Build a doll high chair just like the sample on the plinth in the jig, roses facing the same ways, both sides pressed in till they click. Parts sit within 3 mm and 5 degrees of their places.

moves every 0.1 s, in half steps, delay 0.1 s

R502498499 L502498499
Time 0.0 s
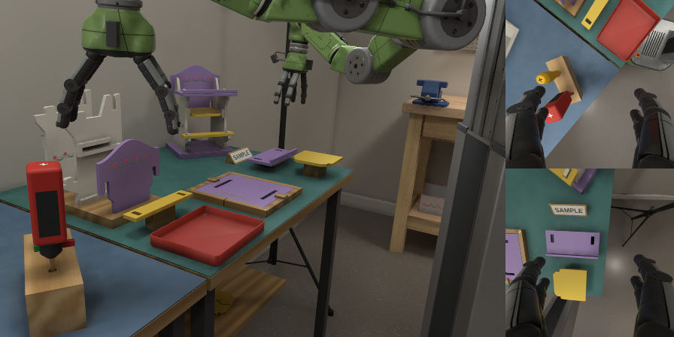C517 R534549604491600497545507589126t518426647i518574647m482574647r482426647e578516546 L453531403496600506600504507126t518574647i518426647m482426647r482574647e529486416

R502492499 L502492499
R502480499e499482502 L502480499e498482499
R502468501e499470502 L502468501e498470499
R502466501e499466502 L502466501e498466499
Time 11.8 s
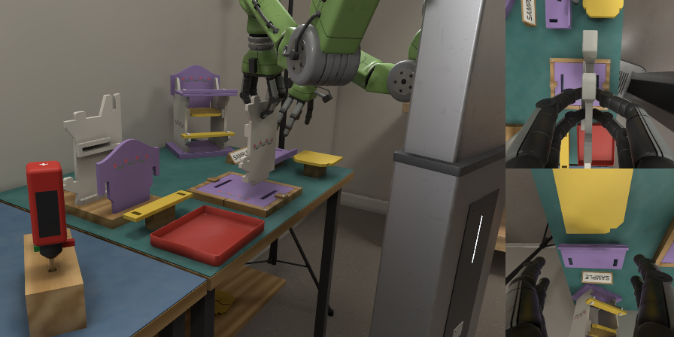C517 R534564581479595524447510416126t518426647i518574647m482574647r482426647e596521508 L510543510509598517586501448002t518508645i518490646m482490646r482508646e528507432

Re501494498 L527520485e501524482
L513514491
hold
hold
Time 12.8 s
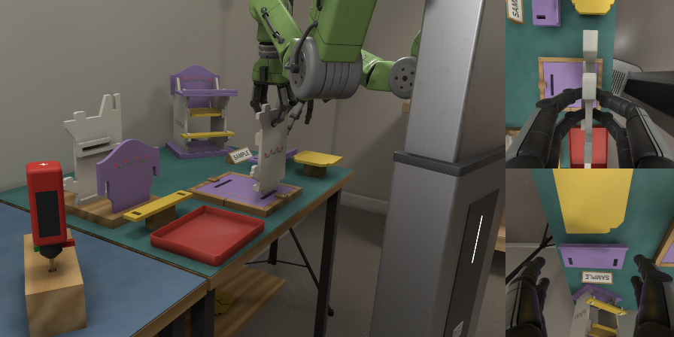C517 R534564580479595524447510416126t518426647i518574647m482574647r482426647e596519508 L515547507510598517585500448002t518508645i518490646m482490646r482508646e528512427

hold
hold
Re500498500 L502504501e499512502
L504508501501500502500
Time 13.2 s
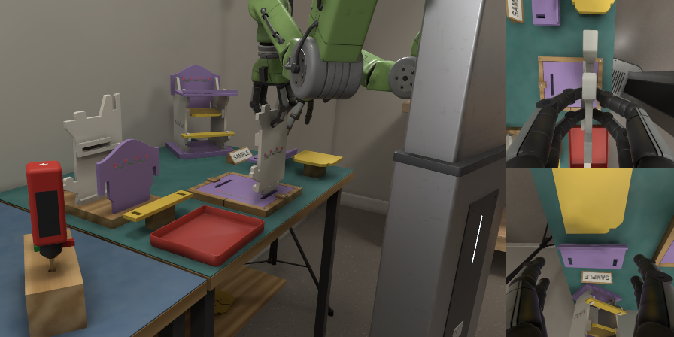C517 R534563580479595524447510416126t518426647i518574647m482574647r482426647e597519508 L514547507510598517586500448002t518508645i518490646m482490646r482508646e528512427

L502510501
L501510498
L501510498
L502508499
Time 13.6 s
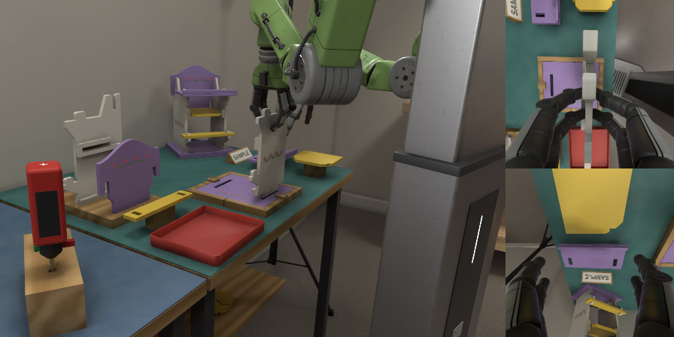C517 R534563580479595524447510416126t518426647i518574647m482574647r482426647e597519508 L515550507509598517585501448002t518508645i518490646m482490646r482508646e528514427

L502508499
L501508498
L501506498
hold
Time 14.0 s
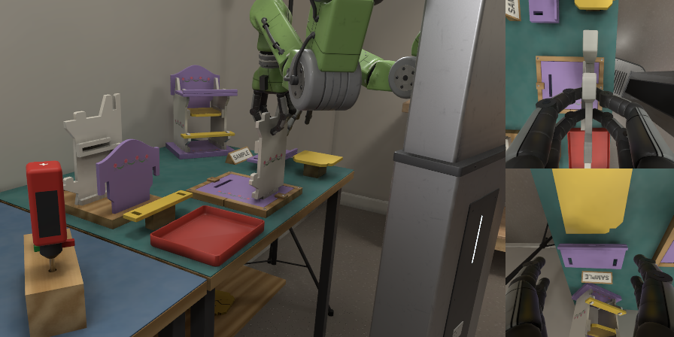C517 R534563580479595524447510416126t518426647i518574647m482574647r482426647e597519508 L515552507509598517585501448002t518508645i518490646m482490646r482508646e528516427

hold
hold
L503508497
L502516499
L502522501
